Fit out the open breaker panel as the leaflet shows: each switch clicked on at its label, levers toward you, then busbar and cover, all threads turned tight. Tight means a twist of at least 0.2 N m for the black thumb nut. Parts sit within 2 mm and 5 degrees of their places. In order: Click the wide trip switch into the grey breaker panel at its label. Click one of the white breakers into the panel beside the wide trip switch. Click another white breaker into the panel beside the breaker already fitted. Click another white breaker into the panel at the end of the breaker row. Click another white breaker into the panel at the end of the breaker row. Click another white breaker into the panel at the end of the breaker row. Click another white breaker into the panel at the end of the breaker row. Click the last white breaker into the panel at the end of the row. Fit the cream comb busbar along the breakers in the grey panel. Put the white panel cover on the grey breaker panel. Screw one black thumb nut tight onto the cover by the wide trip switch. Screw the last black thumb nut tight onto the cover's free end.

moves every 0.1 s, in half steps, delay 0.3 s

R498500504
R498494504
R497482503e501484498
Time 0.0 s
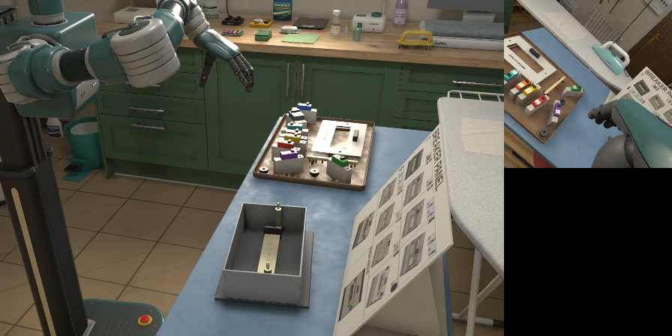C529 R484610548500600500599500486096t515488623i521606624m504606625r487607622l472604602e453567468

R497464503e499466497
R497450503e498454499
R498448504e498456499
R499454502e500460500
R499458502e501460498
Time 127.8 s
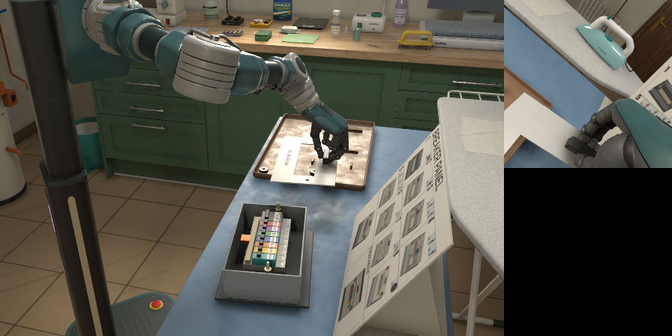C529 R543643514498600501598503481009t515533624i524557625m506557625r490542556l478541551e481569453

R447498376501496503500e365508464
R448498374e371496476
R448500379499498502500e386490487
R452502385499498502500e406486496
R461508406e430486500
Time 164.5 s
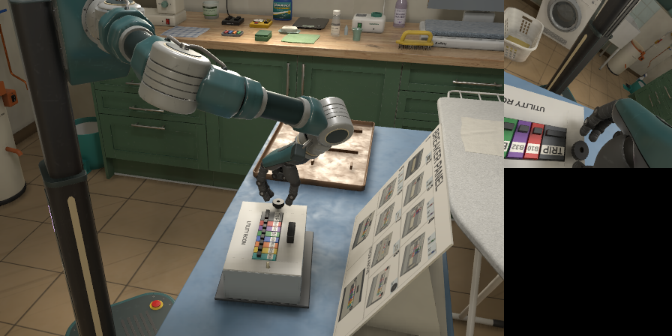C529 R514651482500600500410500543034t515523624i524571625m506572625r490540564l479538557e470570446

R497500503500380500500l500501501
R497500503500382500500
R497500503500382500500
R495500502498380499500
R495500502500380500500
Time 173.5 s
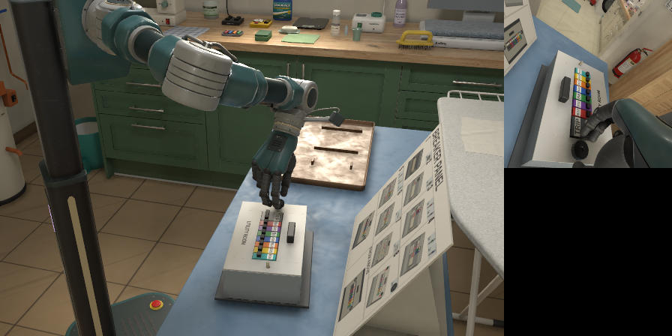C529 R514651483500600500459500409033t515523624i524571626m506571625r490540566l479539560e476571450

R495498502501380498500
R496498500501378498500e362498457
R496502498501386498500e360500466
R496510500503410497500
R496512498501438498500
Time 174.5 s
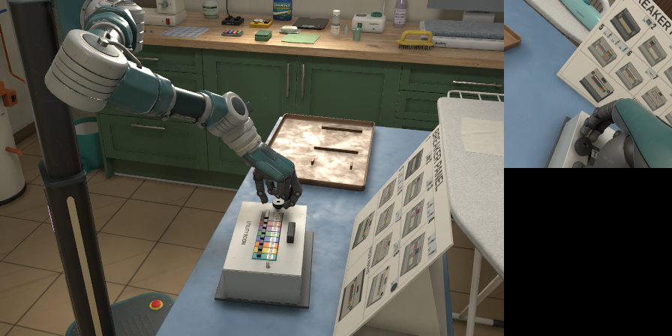C529 R513653482500600499597500476033t515523624i524571626m506571625r490540566l479539560e437564437

hold
hold
hold
R500498500
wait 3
R501502503t500503501i500495500m500495500
R504504502t500509501i500489500m500490500
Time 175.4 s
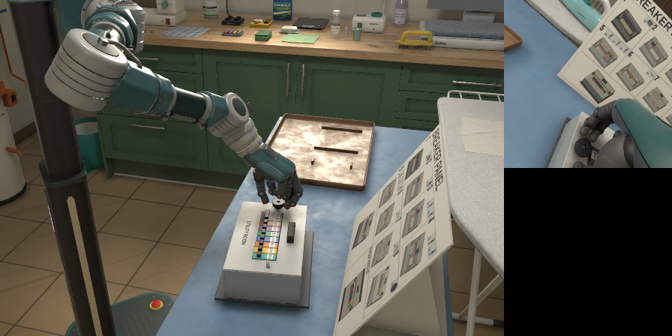C529 R513653482500600500597500477033t515523624i524571626m506571625r490540566l479539560e437564437

R504504502t500511500i500491500m500489500
R501502503500504500500t500506500i500494500m500495500
R497500503500522500500t501507498i499495499m500497499e509514500
R498502504502548501500t503523492i498488496m500490495r500500498l500500498
R498502504501578503500t505536484i496481492m499482491r500500497
R500502504499602502500t505537482i496480491m499481490l501500497
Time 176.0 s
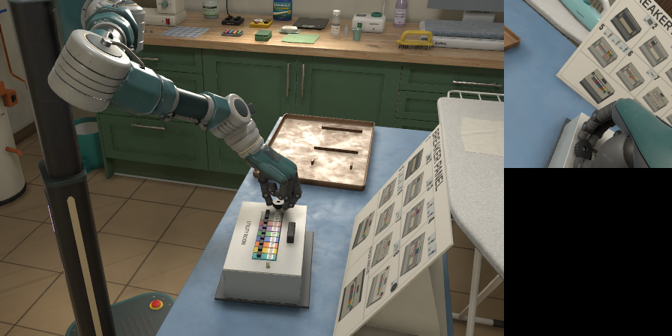C529 R514653482500600500597500475020t514528625i524563626m506563626r490540566l479539560e438564437

R500500504497614501500t505538481i496478491m499480490r500500497
R501500503497616501500t506539481i497477491m500480490r500500497l501501497
R501498503499616502500
R502498501499616502500t506538482i496479492r500500497l500500498
R504498502499616502500t506534484i495483493m498482492l500500498
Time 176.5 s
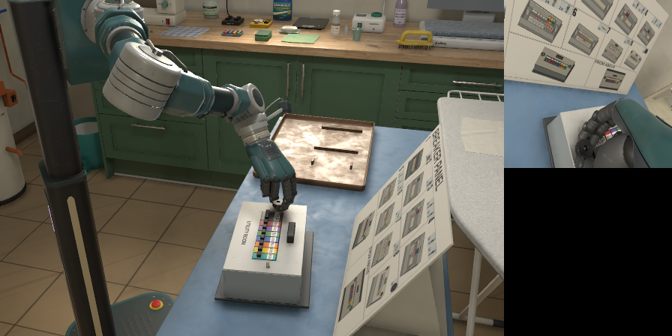C529 R514654483500600501551500414016t514531624i524562625m505563625r490540562l479539556e457570441

R503498503497616501500t507530488i495487495m497485494r500501497l500500498
R502498501498618499500t508526490i496489495m497486494l500501498
R502498501500618500500t508523492i496490496m498488495r500501498l500501498e524496515
R500498500501618498500t508521493
R500498500501614498500i497488496m500487494r499501499l500501499
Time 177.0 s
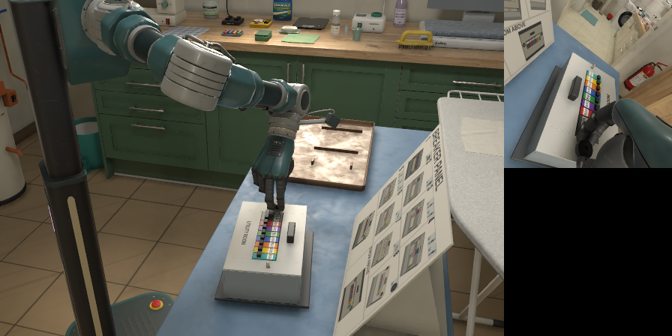C529 R514654482500600499454499411016t512531624i526561625m507564626r490540558l479540553e477571450

R500498500501594498500t506525491i497485495m500485494
R501498498500574500500t505529489i497482494m500484493
R501498498501566498500t506532486i496481493m499483492r500501499
R500498500501568498500m499482491
R500498500501570498500t508530487i496482493r500501499
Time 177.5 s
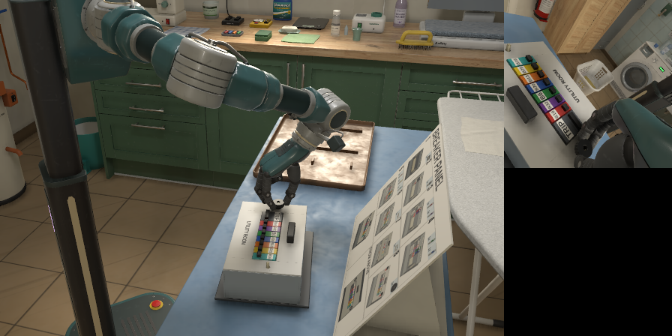C529 R514654482500600499401500483017t515531624i525562626m506563626r490542557l478541551e479571452

R500496500501566498500t508529488m500484492
R500496500501544498500
Rt509528489i495483494m500484493
Rt509526490i495485494
Rm500484493
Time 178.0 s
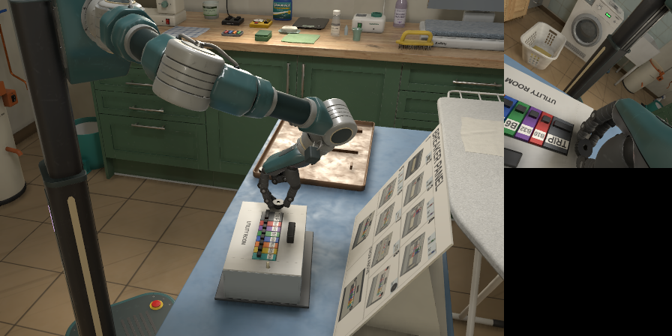C529 R514654482499600499408500538016t512532624i526561626m505563625r490543556l478542551e474570448

Rt509524491i495486495m500485493
R499492502
R501486503500500500500
R501482503
R501478503
R499480502
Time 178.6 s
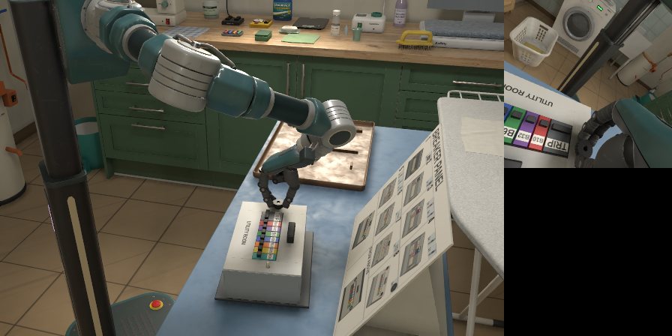C529 R514653482499600499409500542017t515531624i524562626m506564626r490543556l478542551e472570448

Rt499518493i499489496m500488495
Rt497509496i500491497m500496499
Rt498508497i500492497m500500501
Rt496487505i501503501m501509505r500498507l500498506
Ri500504501l501498506
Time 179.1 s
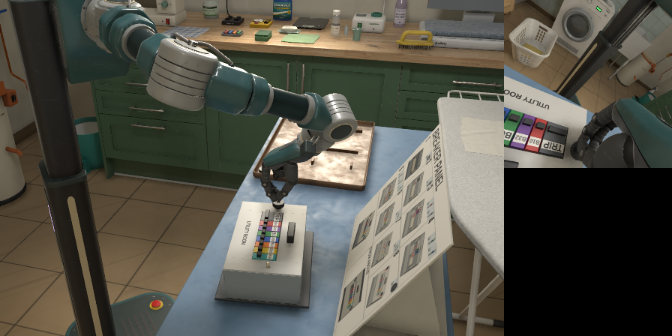C529 R514650482499600499409500542000t519547619i522556624m506550620r490543556l478542551e472570447

hold
Rt499492501i500505500m500506501l500500502
R497498501t500490500i500509500m500509500r500500502l500500502
R497498501500494500500t500489500i500511500m500512500r500500502
R496504500501474498500t500491500m500509500r500500502
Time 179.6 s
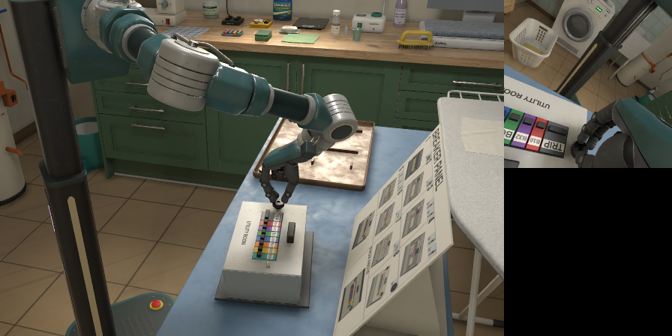C529 R514650482499600499409500542009t515535624i523559625m507559625r490541563l479539557e472570447

R496508500501450498500r500500502l501500501
R497504503501422498500
R497496503500402500500
R497494503500394500500
R497496503500394500500
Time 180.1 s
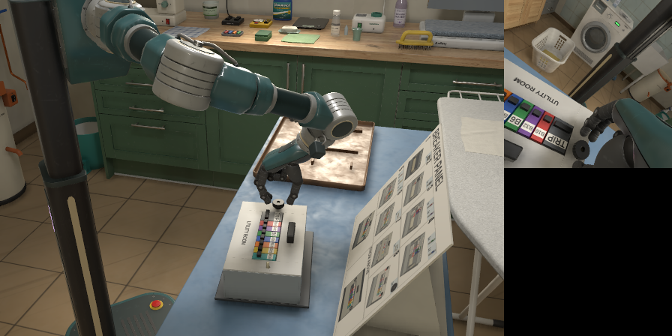C529 R514652482500600500402500519033t515523624i523570625m507571625r490541565l479539559e474570448

R497500501500394500500
R497500503500392500500
R497500503500392500500
R497498503499392497500
R496498500501394498500
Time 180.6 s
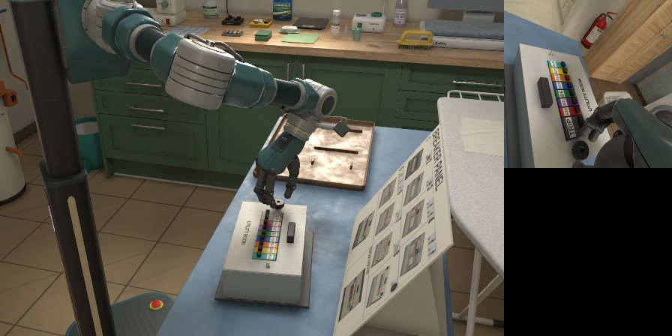C529 R514651482500600501420500439033t515523624i523571625m507571625r490541566l479539559e478571451

R497500503500400500500
R497508501498418499500
R497512503498442499500
R497508501500470500500e477500488
hold
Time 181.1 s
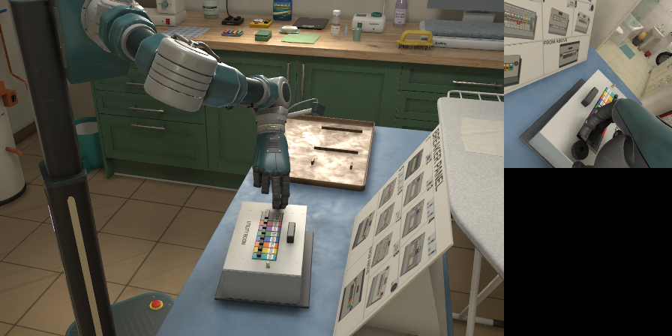C529 R514651483499600500510500400033t515523624i523571625m507571625r490541566l479539559e471570447

hold
hold
R499502502501500498500t500504500i500497500m500497500
R499504502t500509500i500491500m500491500
Rt500506500i500494500m500494500
R497500501500504500500t501510498i500496499m500496499r500500499l500500499
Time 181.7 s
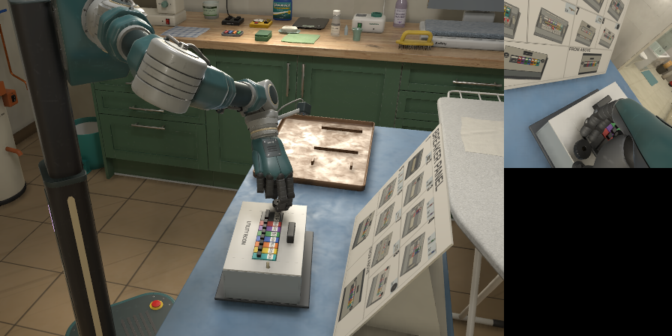C529 R514653482499600500529500404033t515523624i523571625m507571625r490541566l479539559e467569445

R497500503500518500500t502523492i499490497m499490496r500500497l500500498
R499500502498538499500t504536484i498483494m499483492l500500497
R500500500498562499500t504536482i497482493m499482491r500500497
R500498500500578500500t505537482i497481493m499480491r500500497l501501498
R498498499500572500500t508537482l501501498
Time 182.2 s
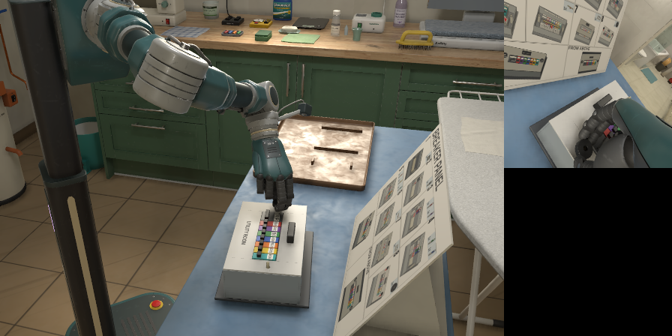C529 R514654483500600500524500403020t515531624i524564625m507565625r490541565l479539558e468570445

R496498500500558500500m499479490r500500497l501501498
R496498500500556500500t514536482i496485494l500500498
R495498502500564500500t516537482m498478490r500501497l500500498
R495498502500570500500
R495498502500566500500t519536482i496487494r500501498l500501498
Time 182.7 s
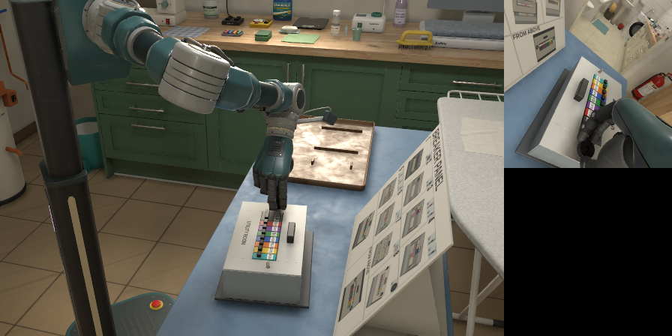C529 R515654482501600500469500405015t507533623i525559624m507565625r490541561l479540555e476572450

R495498502502542501500t520535483i496487495r500501498
hold
Rt521534484r499501499l500501499
R496498505500502500500t522534484i496487495r499501499
Rt522533484m496478490
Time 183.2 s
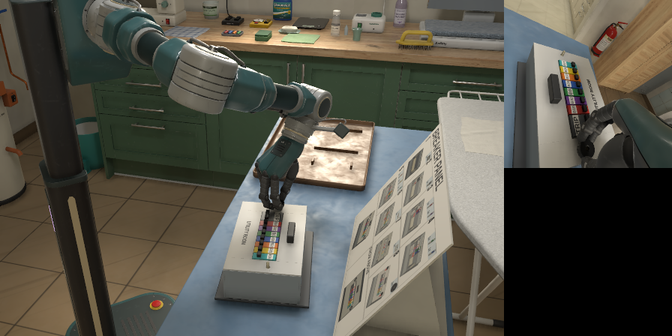C529 R515654482500600499426500433014t506533622i525559624m509566625r490542557l478541552e479573452

Rt522533484m496479490
Rt516525490i497490496m497484493
R495498502t505509498i499496499m500494498
R497494503t498500500i500500499m502501500
R497486503t499499500i500501500m501502500
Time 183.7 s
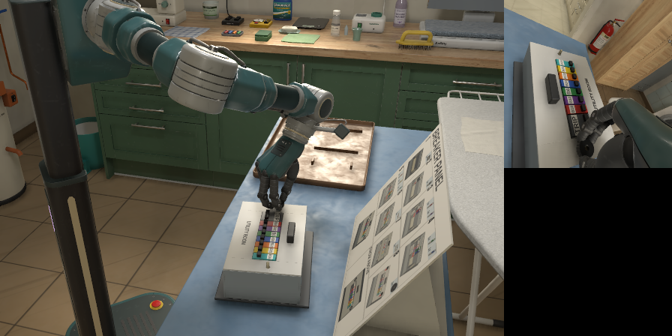C529 R515654482500600499425500434016t509533623i525560625m507566625r490543556l478542551e479573452

R494478508t500499500i500502500m501502500
R493470525t500498500i499501500m501502500
R492468549t501493500i499505500m501505500r500499502l500499501
R489474578500502500500t504488500i499511500m500510499l500500503
R488482602500504500500t505485501i499515501m499512500r500498506l500499504e550508540
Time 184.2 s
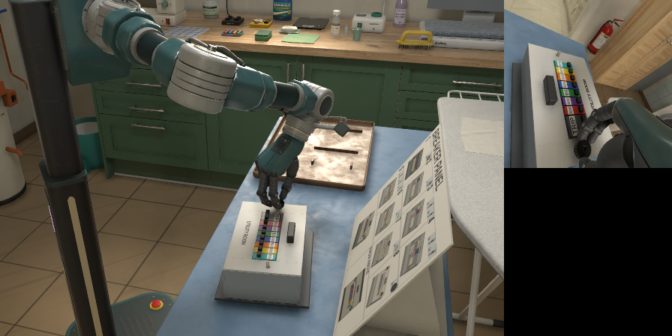C529 R515651483500600499425500434019t508531623i526563625m508568626r490543556l478542551e478572451

R484490620500504500500t505489501m498508500r500499504l501498506e565506557
R483496628500504500500m498502500e566512564
R481500632502504501500t502498500r500500502l501499502e567516576
R481500632502506501500r500500502l500500502
R482498630
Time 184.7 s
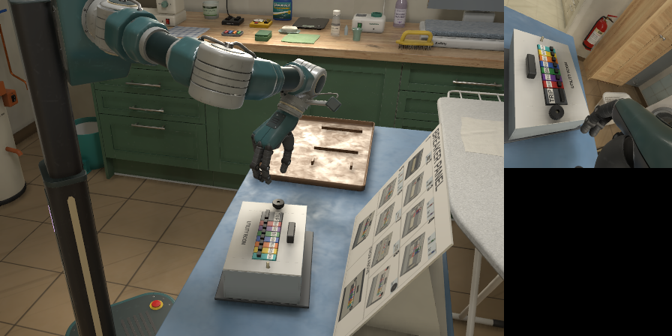C529 R513646500500600499424500435044t512518624i525575625m508579625r490541560l478541554e488574459

R481500627502504501500r500500502
R482506615502504501500r500500502
R486516596r500500502l501499501
R488530567501504498500r500500502
R492544542
